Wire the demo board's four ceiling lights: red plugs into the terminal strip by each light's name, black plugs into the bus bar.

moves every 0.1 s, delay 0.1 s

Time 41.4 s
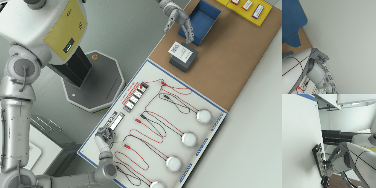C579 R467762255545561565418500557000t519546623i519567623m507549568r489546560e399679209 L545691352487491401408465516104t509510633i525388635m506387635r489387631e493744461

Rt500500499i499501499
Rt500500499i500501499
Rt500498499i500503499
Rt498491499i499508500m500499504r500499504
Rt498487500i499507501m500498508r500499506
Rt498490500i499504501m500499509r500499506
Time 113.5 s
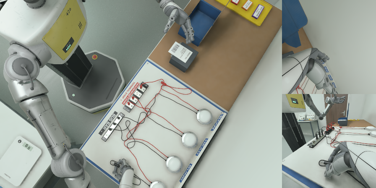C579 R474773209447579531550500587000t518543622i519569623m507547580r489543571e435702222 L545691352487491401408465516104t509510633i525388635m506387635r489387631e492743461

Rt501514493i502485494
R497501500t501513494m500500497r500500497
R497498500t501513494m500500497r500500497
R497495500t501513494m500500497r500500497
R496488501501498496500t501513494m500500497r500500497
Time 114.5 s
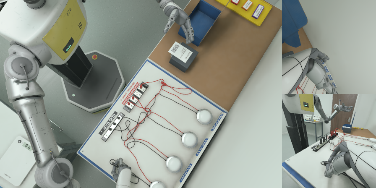C579 R473763210456586528539490591000t518543622i518567623m507547570r489544562e427688215 L545691352487491401408465516104t509510633i525388635m506387635r489387631e492744461

R500499501500500500500t501509497i502492497
Rt501507498i501494498r500502499
hold
Rt501507497
Rt501508497i501493498
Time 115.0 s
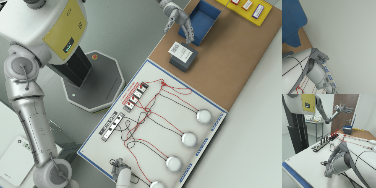C579 R473763210457586528539490592000t518543623i519567623m507548568r489547560e426687215 L545691352487491401408465516104t509510633i525388635m506387635r489387631e492744461

hold
R498499502
hold
hold
hold
R499495502501498497500
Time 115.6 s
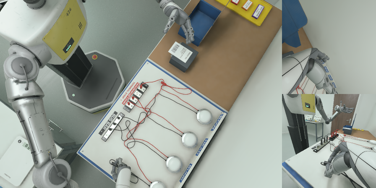C579 R473763211457586528539490592000t518543623i519567624m507548568r489547560e425686215 L545691352487491401408465516104t509510633i525388635m506387635r489387631e492744461

R498491503501495493500
R497487504502493489500
R496484505503491487500
R496482506503490486500t501509496i501492497
R496480506503490486500t501509496
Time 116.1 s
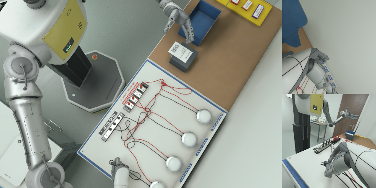C579 R473758212467591527527482595000t518543623i519567624m507548568r489547560e421682213 L545691352487491401408465516104t509510633i525388635m506387635r489387631e492744461

R495478508504490485500t501510495i501490496
R494477511504490485500t501512495i502489495
R494479514503490486500t501513494i502488494
R494482517503490486500t502515494i503487494
R492486520504490486500t502516493i503486494
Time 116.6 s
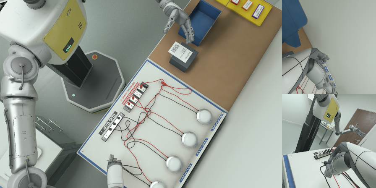C579 R471746218490596528499472596000t518543623i518566623m507548568r489547560e408672210 L545691352487491401408465516104t509510633i525388635m506387635r489387631e492744461

R491490522504490485500t502516493
R491495523504490485500t502516493
R491498523504490486500t502516492
R492500524504490486500t502516492
R492501524503490485500t502516492
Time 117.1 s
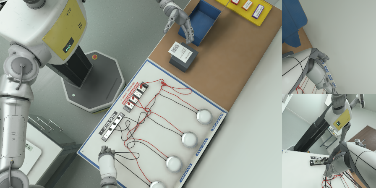C579 R468743228509594533475470592000t519544623i520566623m507548568r489547560e399669209 L545691352487491401408465516104t509510633i525388635m506387635r489387631e492744461

R491502524503490485500t502516493i502485493
R491503523504490486500t502516493
R492505521504490486500t502516493i501485493
R493508519504490485500t502515493
R494510516503490485500t502515493e496503500
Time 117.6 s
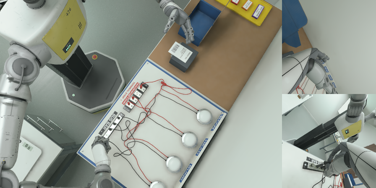C579 R464745241527587542450475583000t519544623i520566624m507548568r489547560e392670209 L545691352487491401408465516104t509510633i525388635m506387635r489387631e492744461

R494512513503490486500t502516493
R496513509503490486500t501511495i502489495
R497514506503490485500t500507497i501493497
R498513503503490485500t500508497
R498512501503490486500t500508497
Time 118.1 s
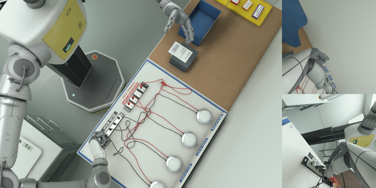C579 R463751247541574554430488570000t518544623i518566624m507548568r489547560e390673209 L545691352487491401408465516104t509510633i525388635m506387635r489387631e492743461

R498510500502491487500t500508497
R499508500502493489500
R499506500501495493500t500508496
R499504501500497497500t500508496
R499502501500499499500t500508496
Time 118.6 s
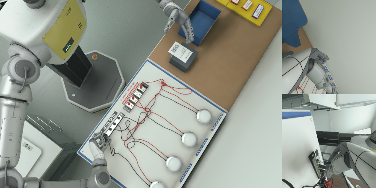C579 R463756247547562563419501559000t518544623i518566624m507548568r489547560e390678209 L545691351487491401408465516104t509510633i525388635m506387635r489387631e492743461

Rt500508497
Rt500508497
Rt500508497
Rt500508497
Rt500508497
